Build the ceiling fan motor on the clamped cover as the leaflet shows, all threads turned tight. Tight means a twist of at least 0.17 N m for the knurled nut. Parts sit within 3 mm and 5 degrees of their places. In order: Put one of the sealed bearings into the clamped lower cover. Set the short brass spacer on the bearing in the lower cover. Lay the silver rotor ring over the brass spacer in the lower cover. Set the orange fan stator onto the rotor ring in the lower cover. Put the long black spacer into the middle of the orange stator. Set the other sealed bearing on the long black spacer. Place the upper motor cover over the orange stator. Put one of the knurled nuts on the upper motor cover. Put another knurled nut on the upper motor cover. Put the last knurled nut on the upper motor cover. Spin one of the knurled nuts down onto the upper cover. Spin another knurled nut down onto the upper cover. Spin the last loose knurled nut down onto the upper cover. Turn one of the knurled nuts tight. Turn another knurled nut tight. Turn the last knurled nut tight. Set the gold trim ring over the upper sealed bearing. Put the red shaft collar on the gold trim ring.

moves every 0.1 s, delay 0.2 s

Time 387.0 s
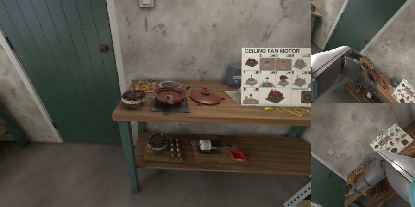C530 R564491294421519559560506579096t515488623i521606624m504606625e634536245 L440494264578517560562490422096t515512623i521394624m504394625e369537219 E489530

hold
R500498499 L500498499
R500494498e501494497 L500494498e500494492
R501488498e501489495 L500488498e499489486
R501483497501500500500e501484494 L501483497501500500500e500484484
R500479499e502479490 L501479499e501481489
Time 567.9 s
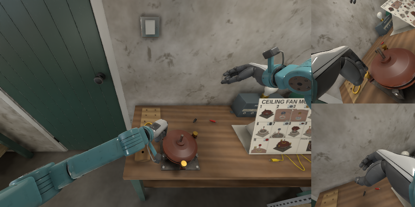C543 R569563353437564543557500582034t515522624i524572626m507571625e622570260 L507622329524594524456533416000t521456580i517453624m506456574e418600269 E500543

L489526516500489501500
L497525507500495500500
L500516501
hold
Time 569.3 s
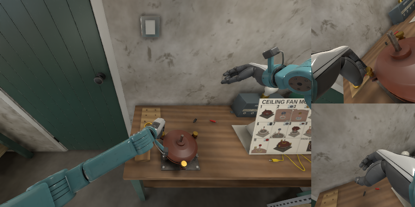C543 R570563353437564543557500582034t515522624i524572626m507571625e622570260 L509633337519594528470533410000t521456580i517449625m506456574e429605266 E500543

L488501489i501505498e487501493
L481501497i501506498e483499495
L476501506e482497499
L475502515i500504499e485495503
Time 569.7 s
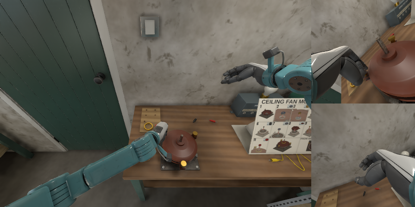C543 R569563353437564543557500582034t515522624i524572626m507571625e622570260 L509633331520594528469533411000t521456580i518451625m506456574e425606264 E500543

L486500518e494494506
L501500516i499497502e505496508
L513500510i499498501e512498508
L518500502i499496501
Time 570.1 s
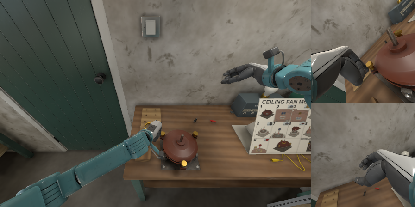C543 R570563353437564543557500582034t515522624i524572626m507571625e622570260 L503633336519594528470533410000t521457580i518457623m506456574e423604266 E500543

L522500494i499495502
L518500486i499499500
L509500483i499498500
L497500485i500502499
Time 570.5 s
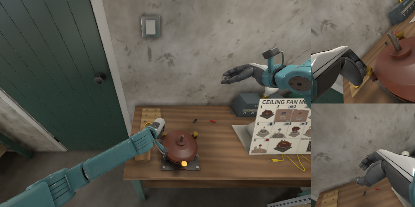C543 R570563353437564543557500582034t515522624i524572626m507571625e622570260 L508633337519594528470533411000t521456580i517450625m506456574e428604267 E500543

L488501489
L481501497
L476501506
L477501515
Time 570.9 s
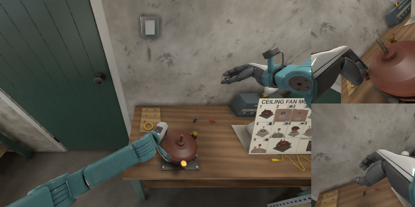C543 R569563353437564543557500582034t515522624i524572626m507571625e622570260 L510633331520594528469533411000t521456580i517452625m506456574e427606264 E500543

L488501519
L501501519i498491503
L512500512i498492503
L518499503i498492502e515499507
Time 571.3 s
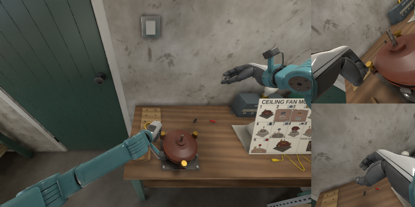C543 R570563353437564543557500582034t515522624i524572626m507571625e623570260 L503633335519594528470533411000t521457581i518457623m506456574e422604264 E500543

L521500494e515502503
L516500488e511504497
L509501483i499500500e504505493
L497500485i500501500
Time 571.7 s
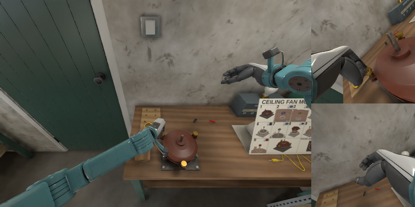C543 R569563353437564543557500582034t515522624i524572626m507571625e622570260 L509633337519594528470533411000t521456580i517449626m506456574e429604266 E500543

L488501489
L481501497
L475501506i500503499
L474501515i499504499
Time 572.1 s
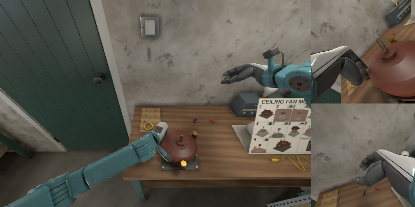C543 R569563353437564543557500582034t515522624i524572626m507571625e622570260 L510633331520594528469533411000t521456580i517448626m506456574e425606264 E500543

L475501522
L480502525i498503499
L486502524i498501499
L491502518i498499500
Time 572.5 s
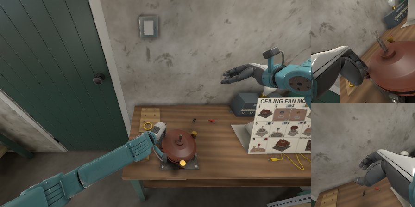C543 R569563353436564543557500582034t515522624i524572626m507571625e621571261 L508633333523594526467533412000t521456580i519454624m506456574e424605266 E500543

L496502509i498494502
L497502500501497502500i497489505
L497502493i496488505
L492502490i497489504e491501495
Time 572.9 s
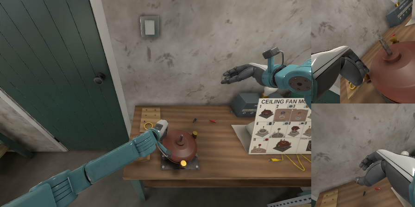C543 R569563353437564543557500582034t515522624i524572626m507571625e622570260 L511633335520594528470533411000t521456580i519461620m506456574e429605266 E500543

L486502492
L479502498i498496501
L474502507
L471502517
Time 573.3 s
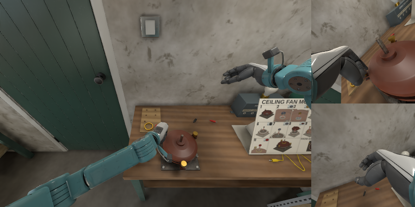C543 R569563353437564543557500582034t515522624i524572626m507571625e622571260 L510633331521594528470534411000t521456580i517450625m506456574e425606264 E500543

L478502522i497491503
L491501517i496488504
Li499499500
Li500503499
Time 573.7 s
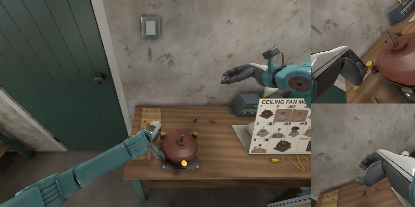C543 R570563353437564543557500582034t515522624i524572626m507571625e623571260 L502633335519594529470533411000t521456580i517451625m506456574e422604265 E500543

hold
hold
L508500503i500501500
L516500504
